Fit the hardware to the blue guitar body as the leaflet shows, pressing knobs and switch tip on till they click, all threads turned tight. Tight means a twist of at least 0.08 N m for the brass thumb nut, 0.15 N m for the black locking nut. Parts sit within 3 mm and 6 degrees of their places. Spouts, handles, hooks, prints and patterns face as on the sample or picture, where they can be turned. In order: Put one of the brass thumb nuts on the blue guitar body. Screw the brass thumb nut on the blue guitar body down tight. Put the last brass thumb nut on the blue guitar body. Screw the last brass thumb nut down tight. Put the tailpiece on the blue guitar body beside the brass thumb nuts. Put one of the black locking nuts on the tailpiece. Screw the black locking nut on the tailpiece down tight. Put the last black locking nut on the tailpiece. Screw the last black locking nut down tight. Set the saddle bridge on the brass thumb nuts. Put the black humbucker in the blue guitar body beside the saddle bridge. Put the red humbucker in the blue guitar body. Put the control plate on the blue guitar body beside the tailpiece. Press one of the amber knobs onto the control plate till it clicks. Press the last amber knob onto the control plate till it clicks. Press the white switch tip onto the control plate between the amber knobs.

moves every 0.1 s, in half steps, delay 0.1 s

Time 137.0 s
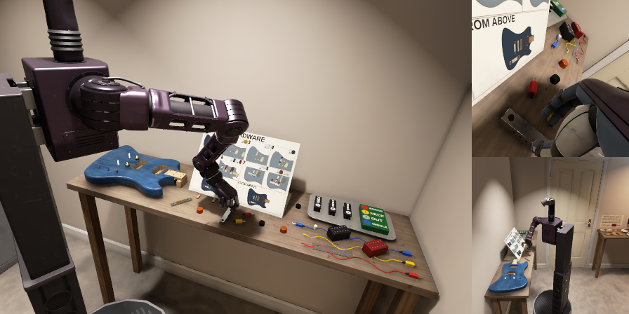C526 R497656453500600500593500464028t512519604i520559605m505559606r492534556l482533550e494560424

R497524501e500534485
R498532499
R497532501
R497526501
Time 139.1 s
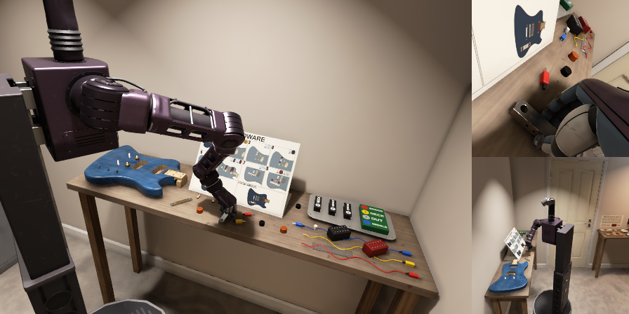C526 R497664453500600501594500465014t513525604i520552605m506551606r492534552l483533547e492568423

Rm499493497r500500498l500500498
hold
Rr500500498l500500498
R496490498
R496474498
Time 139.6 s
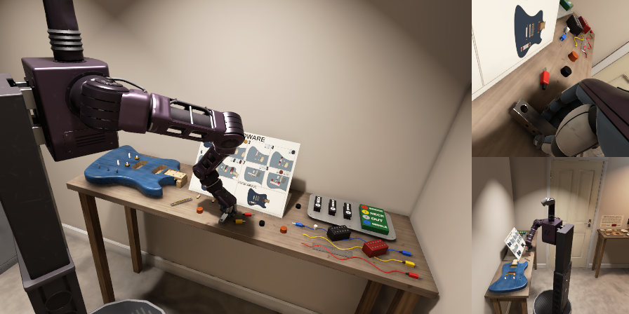C526 R497664453500600501594500465014t513525604i520552605m505551606r492533550l482533545e492568423

R498452499r500501498l500501499
R497436501
R497420501e520436489
R497406501e517428490
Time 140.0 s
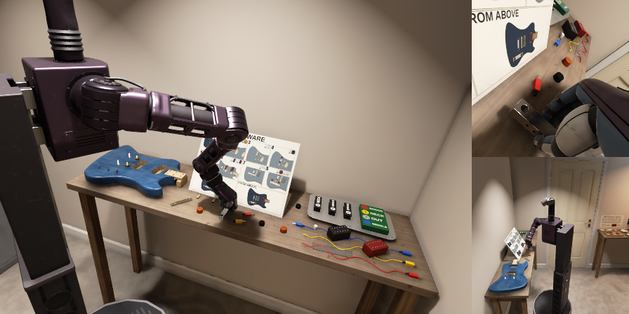C526 R497654453500600501594501465014t513525604i520552605m505551606r492534548l482534544e495559421

R498396499r499501499l500501499e517418485
R498392499
R492404499500494500500
R480420500500482500500e494414504
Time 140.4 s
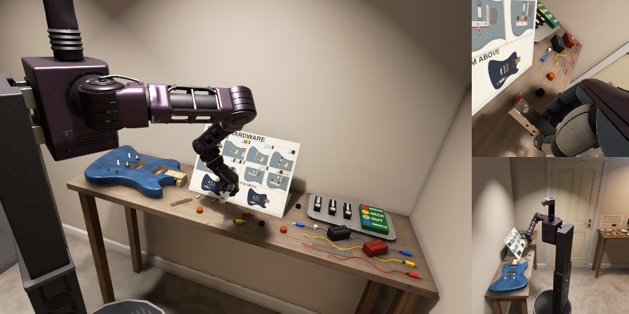C526 R497637453500600501594501465014t513525604i520552605m505551606r492535547l482535543e498547418

R468446499498472499500e486422518
R463470500498466499500e486450518
R461488501498464499500e495480507
R463496500500462500500e496492505
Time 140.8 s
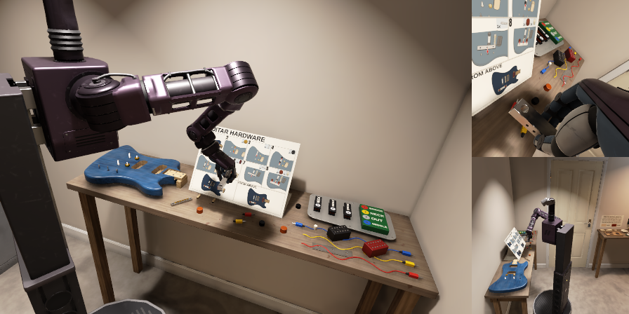C526 R491625453500600501599500484014t513525604i520552605m505551606r491535547l482535543e496533420

R461500499500462500500e494496508
R461500499500462500500
R467498501500452500500e504500491
R480498500500434500500e521502457
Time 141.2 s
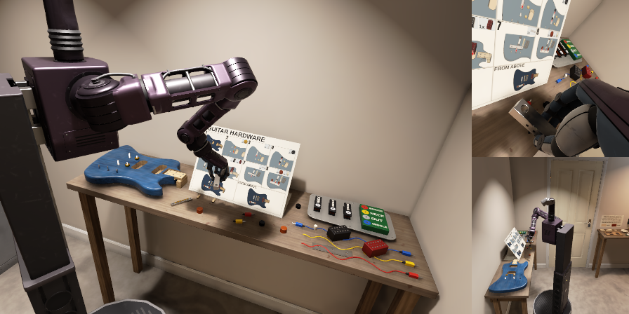C526 R485625452500600501600500507014t513525604i520552605m505551606r491535547l482535543e496532421

R494500500500418500500e534516419
R499500497500412500500e541528387
R499500497500412500500e536534374
R498498499501410498500e525532374
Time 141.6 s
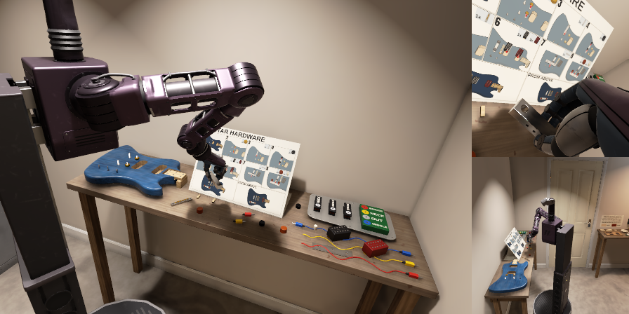C526 R483625453500600500584500554014t513525604i520552605m505551606r491535547l482535543e501535408

R497498501501410498500t500512496r500501500e514530380
R499498502500410500500e505518400
R500500500500410500500e500508424
R500498500502410501500e497488462
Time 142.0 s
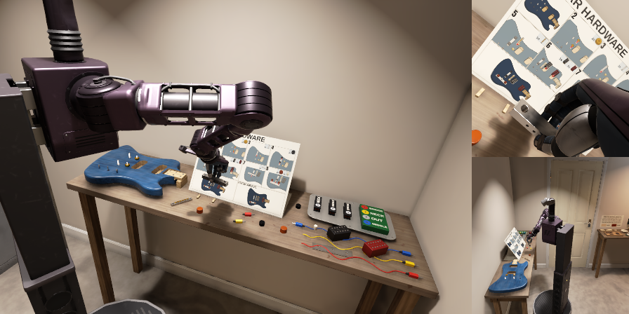C526 R483625452500600499532501595014t512525604i520552605m505551606r491536547l482535543e504540383

R499498502502430501500e497484486
R500496504502462501500
hold
hold
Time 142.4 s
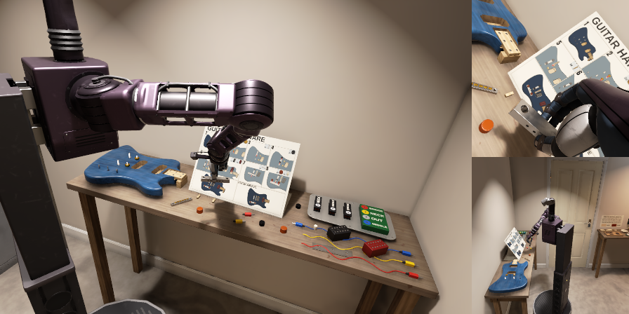C526 R483625453500600500492500600014t512525604i520552605m505551606r491536547l482535543e503538382

hold
hold
B500500504
B500500512
B500500521
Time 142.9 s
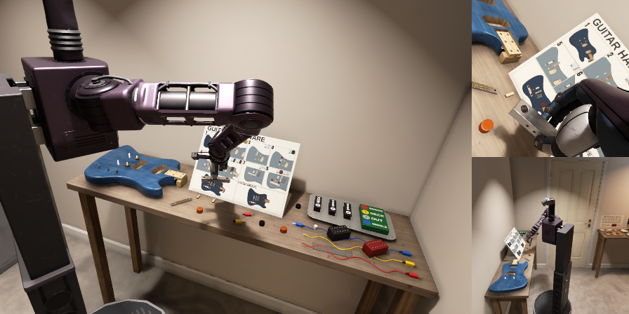C526 R483625453500600501492499600014t512525604i520552605m505551606r491536547l482535543e503538382

B500500530
B500500538
B500500547
B500500554
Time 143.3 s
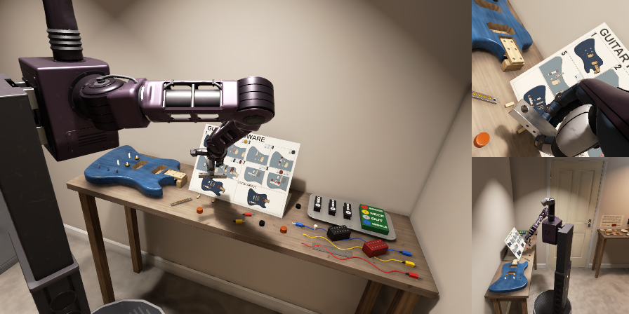C526 R478625462500600500483499599014t512525604i520551605m505551606r491536547l482535543e506538395

B500500560
B500500566
B500500572
B500500576
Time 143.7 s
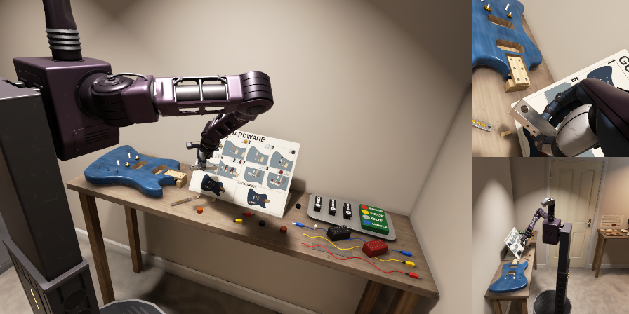C526 R469625475500600500468500595014t512525604i520552605m505551606r491536547l482535543e506538412

B500501581
B500501585
B500500585
B500500585
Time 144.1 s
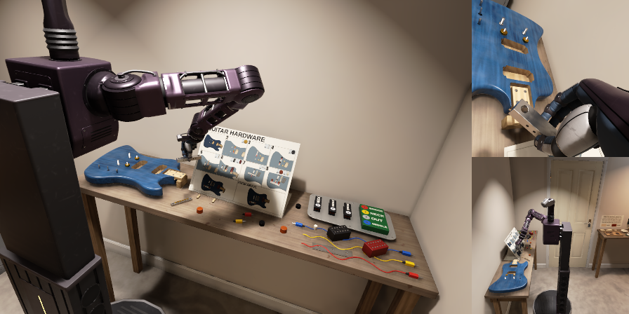C526 R448625494500600500445500583014t512525604i520552605m505551606r491536547l482535543e499538446

B500500587
B500500587
R496498498 B500500585
B501500582
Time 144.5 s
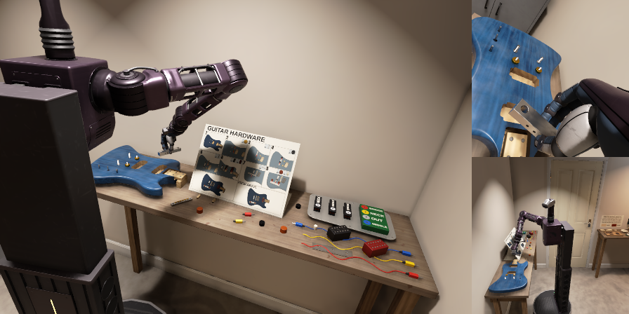C526 R428625505500600500428500569014t512525604i520552605m505551606r491536547l482535543e490538466

B501500577
B500500573
B500501568
B500500563
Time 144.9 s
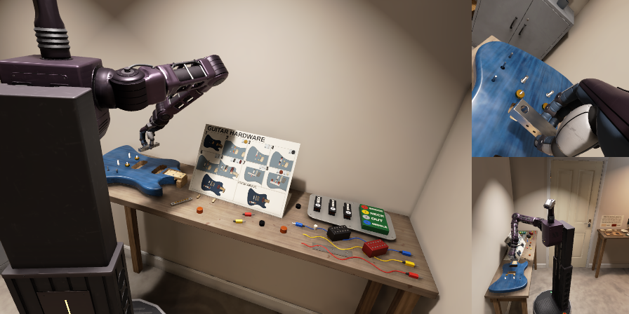C526 R405625513500600500414500551014t512525604i520552605m505551606r491536547l482535543e474538488

B500500555
B500500549
B500500540
B500500533
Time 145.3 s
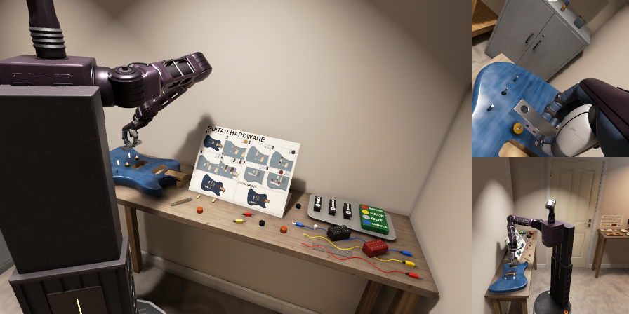C526 R385625514500600500406500535014t512525604i520552605m505551606r491536547l482535543e457538504

B500500524
B500500516
hold
hold
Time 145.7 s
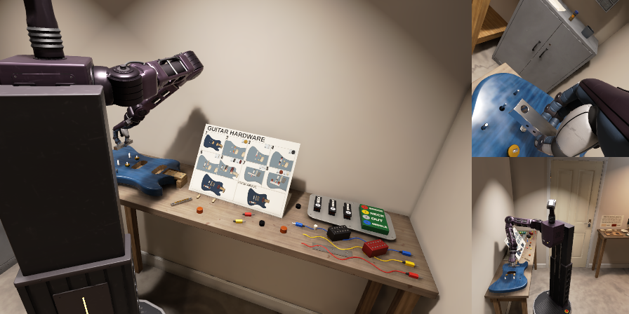C526 R378625514500600500404500529014t512525604i520552605m505551606r491536547l482535543e452538507

hold
R485498526e482496507 B500500500
R473502554e463494515
R463518571e448506521
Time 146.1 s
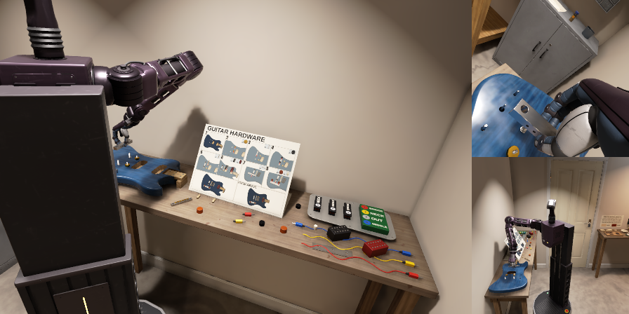C526 R378625515499600500404500529014t512525604i520551605m505551606r491536547l482535543e451538507

R468540565e450526520
R478558541e468550515
R492562514
R500542500
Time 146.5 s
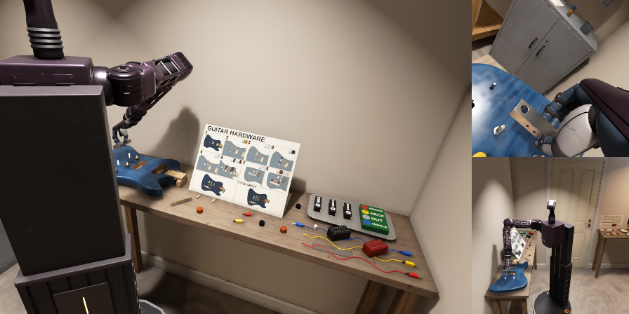C526 R372633528500600499404500529014t512525604i520551605m505551606r491536547l482535543e441544512

R502520496
hold
hold
hold
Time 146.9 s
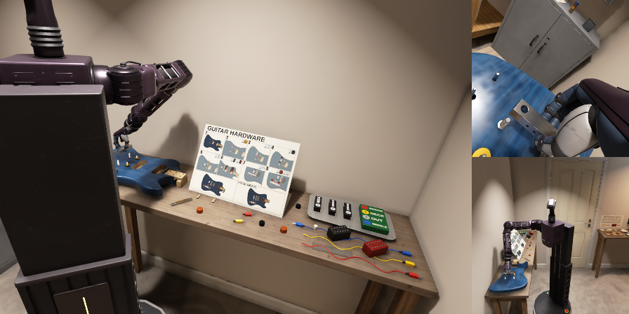C526 R372638528500600500404500529014t512525604i520551605m505551606r491536547l482535543e442547511

hold
R497512497501496498500
R495524496501494498500
R495530496
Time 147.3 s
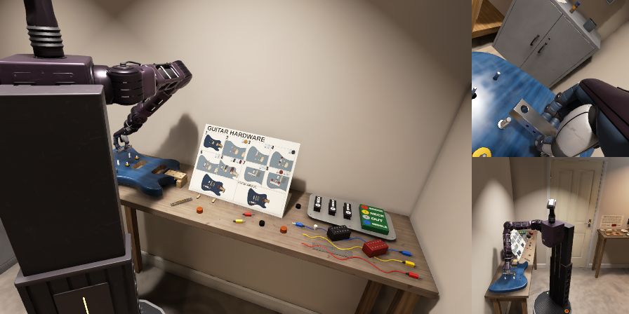C526 R372640527500600500404500527014t512525604i520551605m505551606r491536547l482535543e440549512

R497524497500498500500
R499518497
R499510497
hold
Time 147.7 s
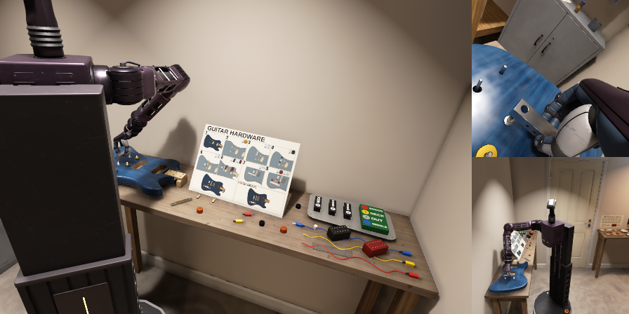C526 R372644527500600500403500526014t512525604i520551605m505551606r491536547l482535543e439552512

hold
hold
R499500497
R499502497
R499504497
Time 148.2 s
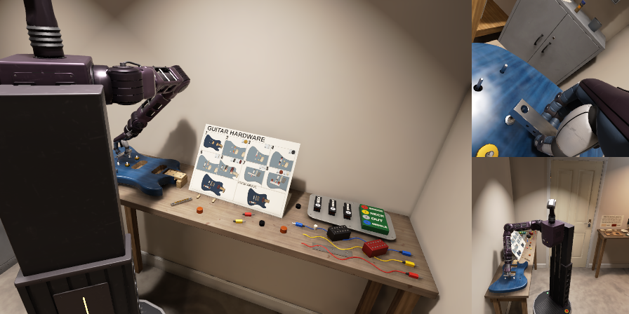C526 R372644527500600500403500526014t512525604i520551605m505551606r491536547l482535543e439552512

R499504497
R499506497
R499506497
hold
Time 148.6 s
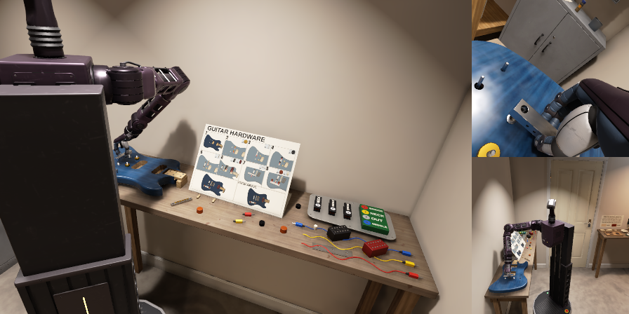C526 R372646527500600500403500526014t512525604i520551605m505551606r491536547l482535543e439554512

hold
hold
R499508497
R499516497
R499522497
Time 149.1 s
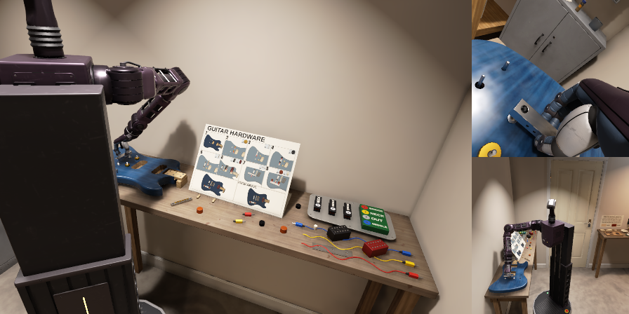C526 R372647527500600500403500526014t512525604i520551605m505551606r491536547l482535543e439555512

R499518497
R499512497
hold
hold
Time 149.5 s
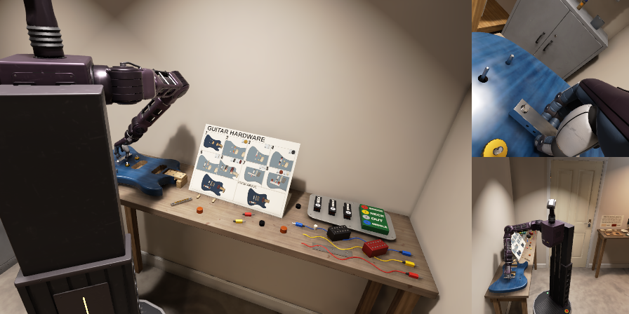C526 R372650527500600500403500526014t512525604i520551605m505551606r491536547l482535543e438558511

hold
Rt500506499i500497500m500496499
Rt500499500i500499500m500499500
Rt500498500i500502500m500502500
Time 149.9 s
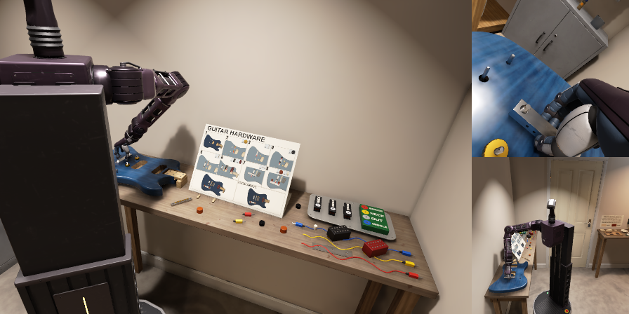C526 R372650527500600500403500526015t512524604i520552606m505551606r491536547l482535543e438558511

Rt500497500i500504500m500504500
hold
hold
Rt501500500i500502500m500503500r500500503l500499503
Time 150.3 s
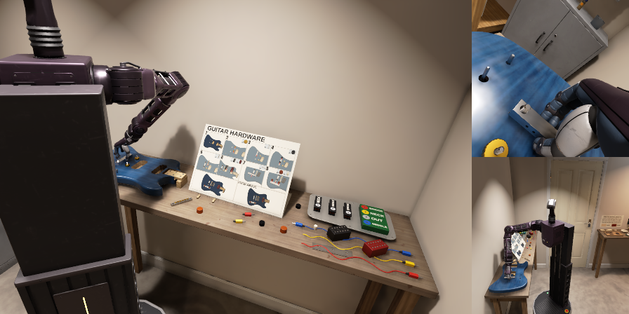C526 R372650527500600500403500526021t512521604i520555606m505555606r491536547l482535543e438558511

Rr500499503l500499502
Rm500502499r500498506l501498505
Rl500499502
R499490497r500500503l501498503
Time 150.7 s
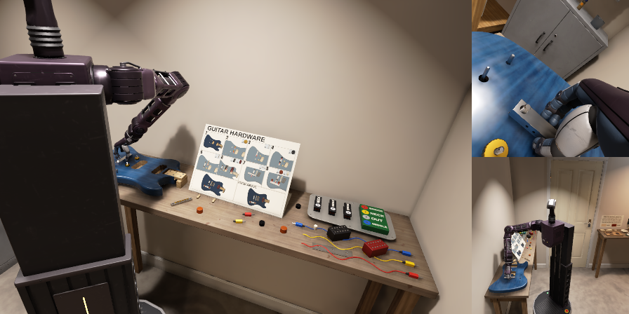C526 R372650527500600500403500526023t513522604i520557606m505557605r492534552l482534546e438558511

R499476497r500500502l500499502
R498456499t500497500i500503500m500503500r500500502
R498440499l500500501
R499424497l500500501
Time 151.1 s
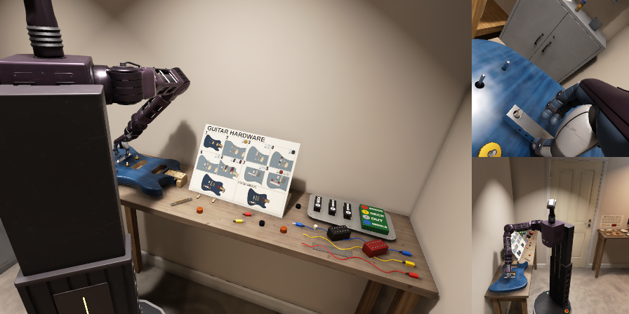C526 R372643527500600500403500526027t513520604i520559606m505559605r492534555l482532549e440551512

R500410496
R506412481500496500500
R515430454500492500500
R524460432498488499500
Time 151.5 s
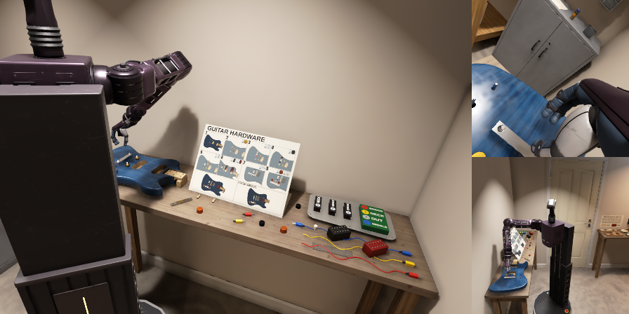C526 R373627524500600500403500524029t513519604i520560606m505560605r492534555l482532550e443537511

R525480426498486499500e554506480
R520494443500490500500e549520482
R509500469500494500500e526520489
hold
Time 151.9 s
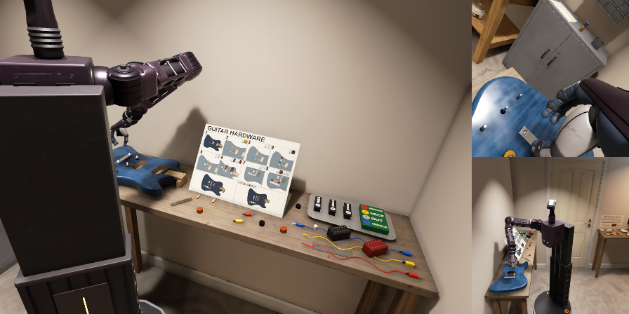C526 R377625513500600500401500517029t513519604i520560606m505560605r492534555l482532550e452539507

hold
hold
hold
hold
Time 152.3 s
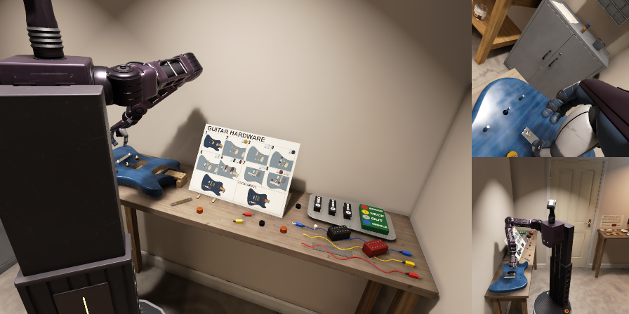C526 R377625513500600500401500517029t513519604i520560606m505560605r492534555l482532550e452540507

B500500499
B500499494
B501498485
B501497476
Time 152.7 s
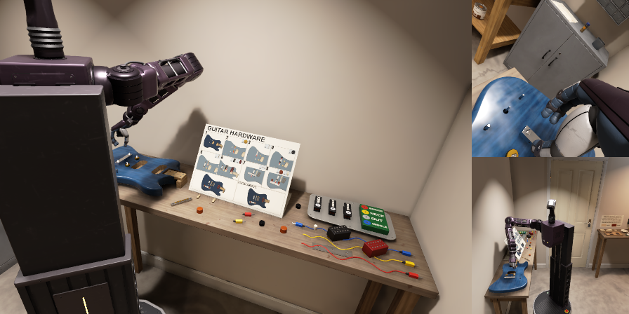C526 R378625513500600500402500518029t513519604i520560606m505560605r492534555l482532550e453539507

B502496469
B502495462
B502494454
B502493447
